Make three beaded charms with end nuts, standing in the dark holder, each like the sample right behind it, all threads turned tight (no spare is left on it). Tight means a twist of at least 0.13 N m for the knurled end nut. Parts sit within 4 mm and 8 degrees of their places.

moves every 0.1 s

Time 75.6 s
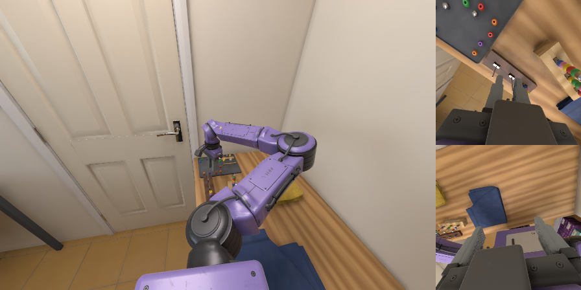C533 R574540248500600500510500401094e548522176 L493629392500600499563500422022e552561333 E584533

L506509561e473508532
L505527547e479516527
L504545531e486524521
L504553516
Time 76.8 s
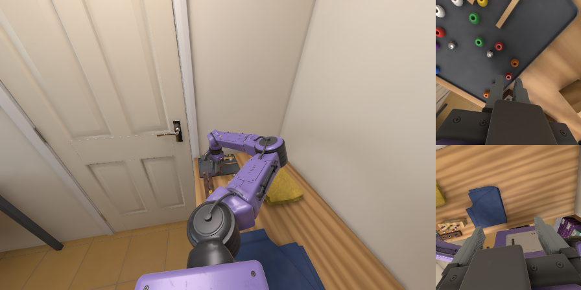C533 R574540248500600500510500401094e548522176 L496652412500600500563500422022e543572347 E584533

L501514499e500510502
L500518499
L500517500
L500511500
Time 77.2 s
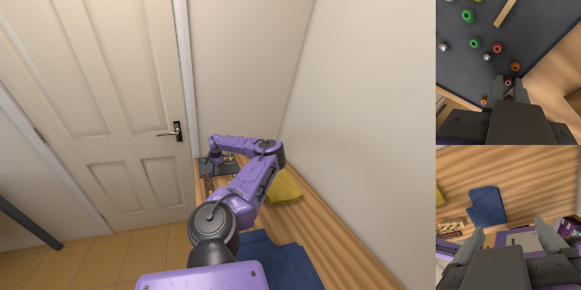C533 R574540248500600500510500401094e548522176 L496658412500600500563500422022e542576347 E584533

hold
hold
L500499500500500500489
hold
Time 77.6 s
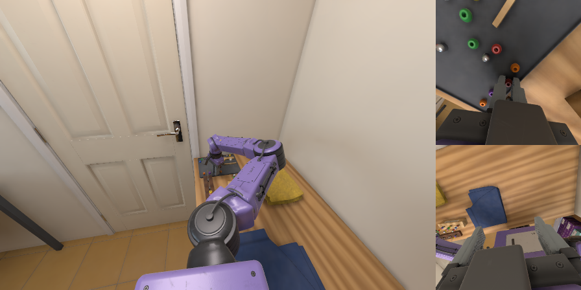C533 R574540248500600500510500401094e548522176 L496659412500600500563500422014e542576347 E584533

hold
hold
L500500499500500500496
hold
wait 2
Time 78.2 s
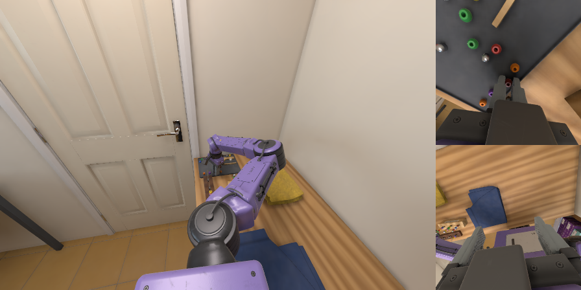C533 R574540248500600500510500401094e548522176 L497659412500600500563500422014e542576347 E584533

L500494500
L500486500
L499471497
L499459493e507482491
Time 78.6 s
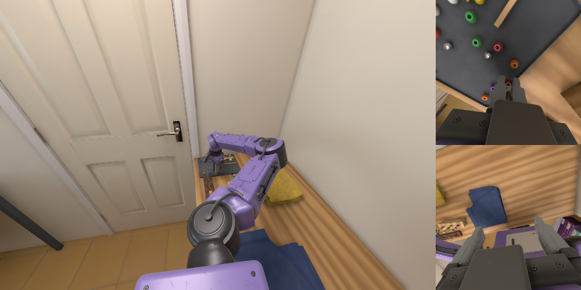C533 R574540248500600500510500401094e548522176 L496653411500600500563500422014e543574346 E584533

L498449486e510476486
L497445478e513476482
L496449468
L495456458
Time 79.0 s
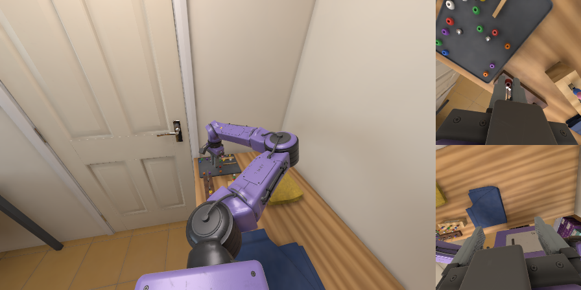C533 R574540248500600500510500401094e548522176 L495635403500600501563501422014e547565340 E584533

L494471448
L493485441e521490470
L492496437e522498470
L492500437e520501471
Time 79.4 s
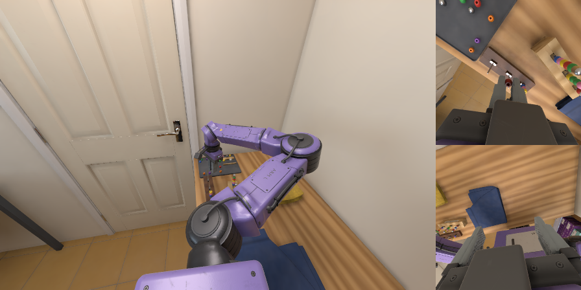C533 R574540248500600500510500401094e548522176 L493629384500600501563501422014e554561330 E584533

L493502443e517502474
L494502451
L495501464
L497501476
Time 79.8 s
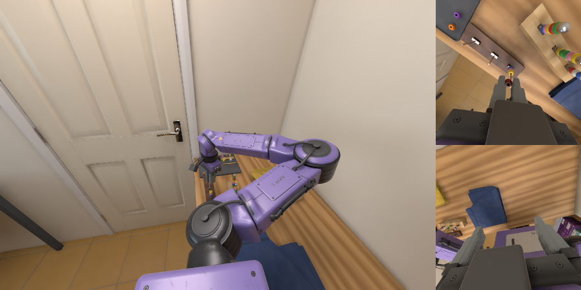C533 R574540248500600500510500401094e548522177 L491629368500600501563500422014e559561322 E584533

L498501488
L499501495
hold
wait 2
L500505499
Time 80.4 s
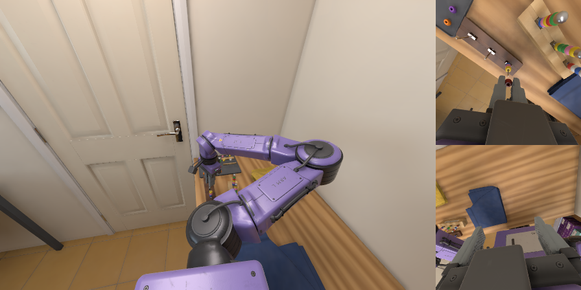C533 R574540248500600500510500401094e548522176 L491630366500600500563500422014e560560320 E584533

L500510499
L500514500
L500515500e501508504
L500518500
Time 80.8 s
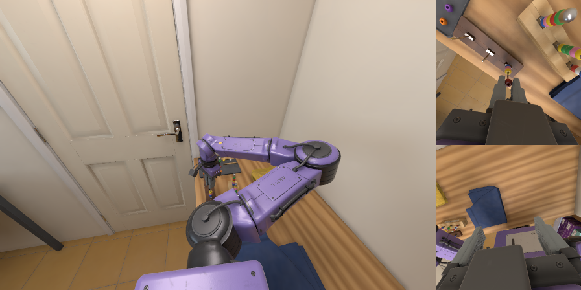C533 R574540248500600500510500401094e548522176 L491634365500600500563500422014e560562321 E584533

L500520499
L500520499
L500516500
L499510500
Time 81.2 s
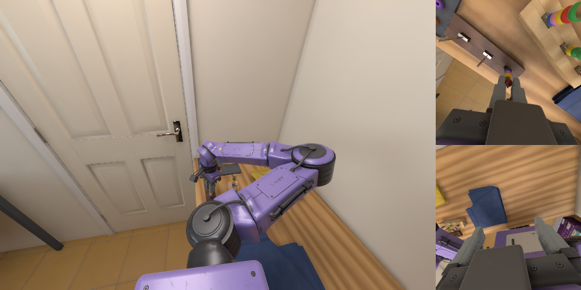C533 R574541248500600500510500401094e549522176 L491641365500600500563500422014e560565323 E584533

hold
hold
hold
L500500500500500500510
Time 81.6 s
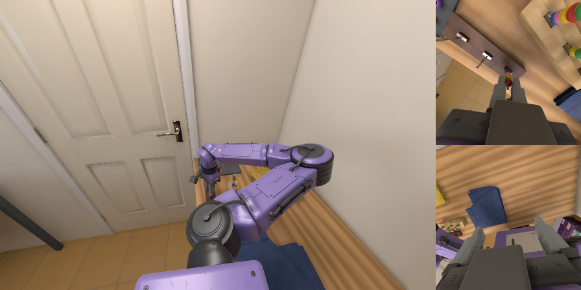C533 R574541248500600500510500401094e549522176 L490642365500600500563500422014e560565324 E584533

L500500500500500500508
hold
hold
L500499500
L501492500500499500500
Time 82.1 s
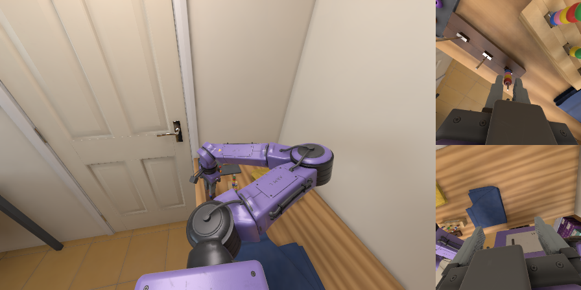C533 R574541248500600500510500401094e548522176 L490642365500600500563500422022e560565324 E584533

L501484501e500495496
L502470506501498498500e500490495
L503462515502498497500
L506468535503497497500
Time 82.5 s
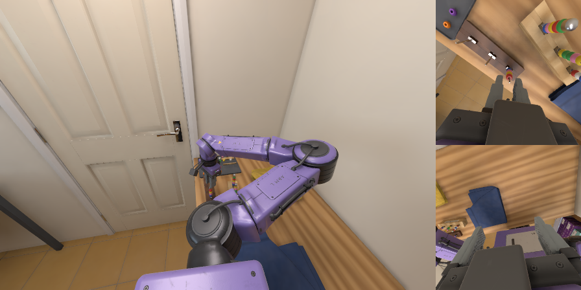C533 R574540248500600500510500401094e548522176 L491631369502600502564500423022e559562322 E584533

L508483553503497497500e484489520
L510495566503497497500e480496529
L511500571503497497500e477499532
L511501572503497497500e475500533
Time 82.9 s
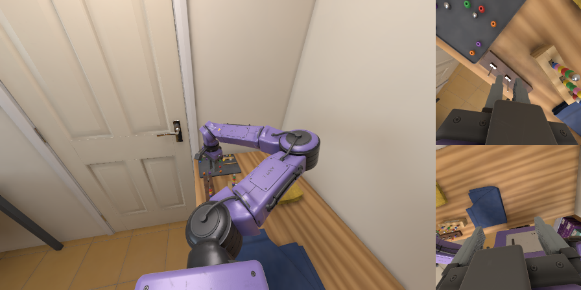C533 R574540248500600500510500401094e548521176 L495629391506600505567500426022e553559330 E584533

L510500571503497497500e472501533
L509500571504497497500e469504534
L508501571504497496500e466507534
L507506572505497496500e464512534
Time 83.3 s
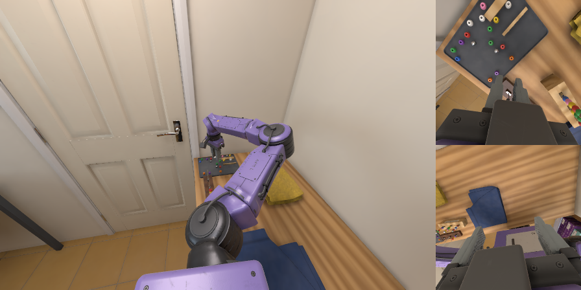C533 R574540248500600500510500401094e548522176 L498629416509599508570499428022e543559343 E584533

L508515568505497496500e463517533
L509531553505497496500e471522526
L509546536505496496500e480527520
L509551526505496496500e487528513
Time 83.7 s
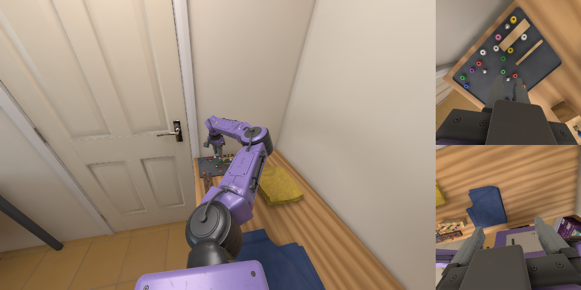C533 R574540248500600500510500401094e549522176 L500638432512599512572499431022e532567352 E584533

L509546522504497497500
L507532521503498498500
L504519518
L502509511502499499500
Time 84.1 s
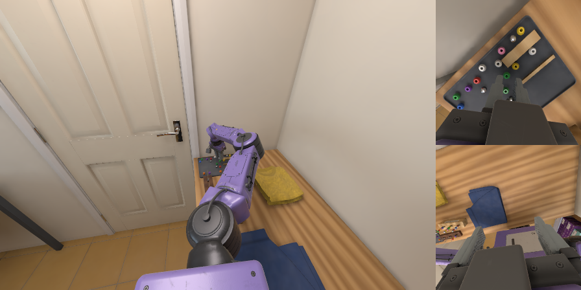C533 R574540248500600500510500401094e548522176 L503651439515598515574499433022e526574356 E584533

L501503505
hold
hold
hold
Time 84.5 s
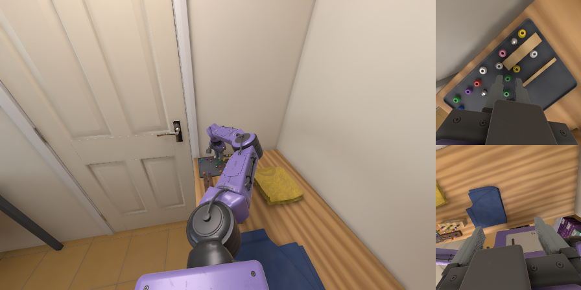C533 R574540248500600500510500401094e548522176 L503651441515597517574500433022e525575357 E584533

L499508499
L499516498
L499521498
L500519499
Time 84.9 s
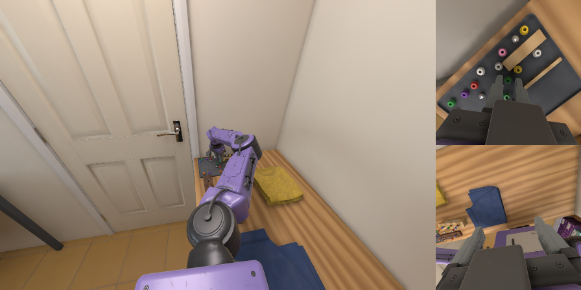C533 R574540248500600500510500401094e548522176 L503657440515597517574500433022e525577357 E584533

L500512500
hold
hold
L500500499500500500489
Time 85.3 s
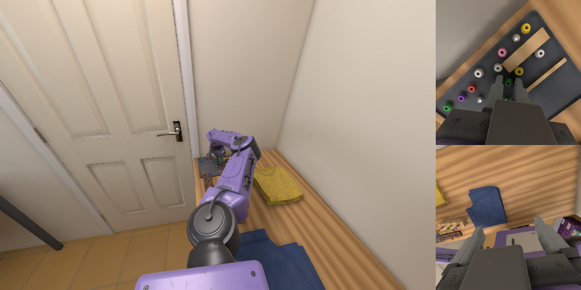C533 R574540248500600500510500401094e548522176 L503659440515597517574500433022e524578358 E584533

hold
L500500500
hold
hold
L500500500500500500496
L500500500500500500505
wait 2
L500494500
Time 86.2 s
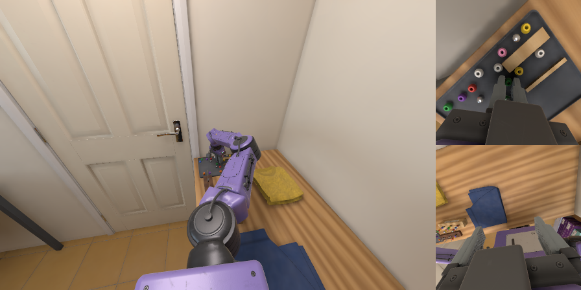C533 R574540248500600500510500401094e548522176 L503659441515597516574500433015e524578358 E584533

L500486498
L499473493500501500500e512487493
L497464484500502500500
L495461470500505500500
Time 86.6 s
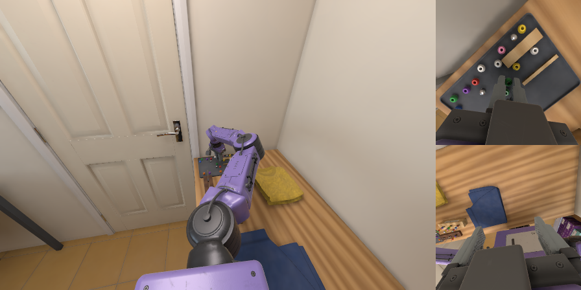C533 R574540248500600500510500401094e548522176 L502652438515597517574500432015e528574356 E584533

L493464456500507500500
L492467447500508500500e531471475
L491468444499508500500
L491469444499508500500
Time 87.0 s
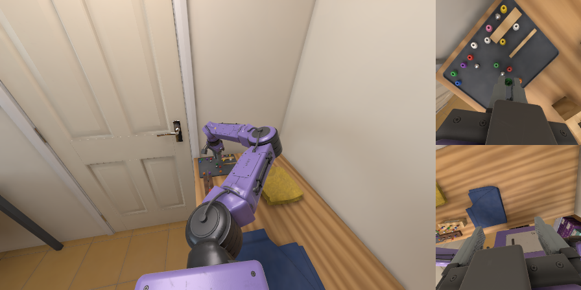C533 R574540248500600500510500401094e548522176 L500639422517597516568501426015e538564348 E584533

L491471443499508500500
L490476441499508500500e521481473
L490481439499508500500e520486474
L490489438499508500500e518490476
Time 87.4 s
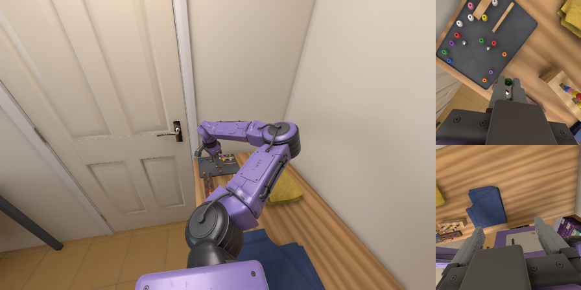C533 R574540248500600500510500401094e548522176 L496630402518597515561501421015e546556338 E584533

L490496437499508500500e516492478
L490500436499509500500e514495480
L489501437499508501500e513497481
L491502444499507501500e511499484
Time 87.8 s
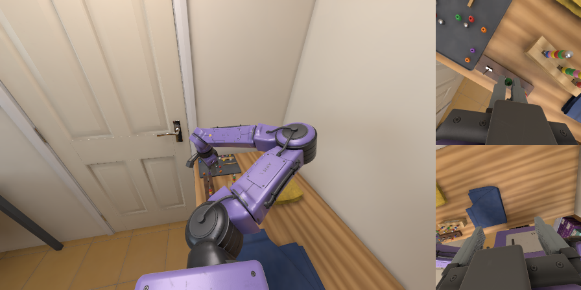C533 R574540248500600500510500401094e548522176 L493629380519597513553501415015e551554330 E584533

L492502452498506500500e508500489
L494501465498505500500
L496501476499504500500
L498501488
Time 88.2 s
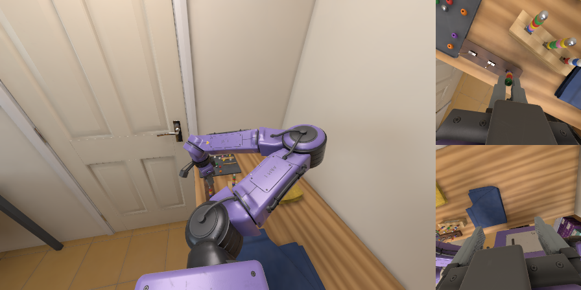C533 R574540248500600500510500401094e548521176 L490629367520597511547500412015e553553327 E584533

hold
hold
hold
L500504500
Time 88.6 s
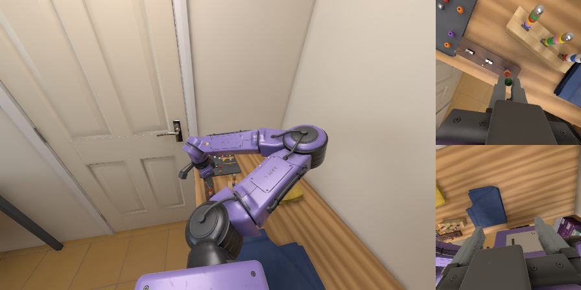C533 R574540248500600500510500401094e548522176 L490630365520597511547500412015e553554327 E584533

L500508500
L500512499
L500514499
L500514500
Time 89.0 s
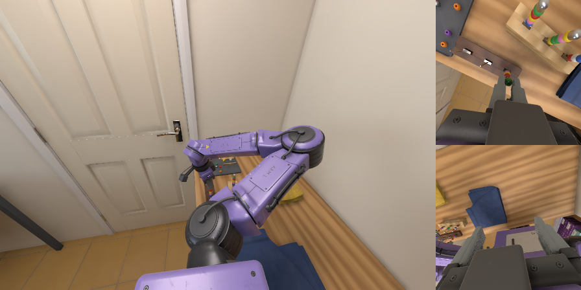C533 R574540248500600500510500401094e548522176 L490634365520597511547500412015e553554328 E584533

L500514500
L499512500
L500511500e500507505
L500507500
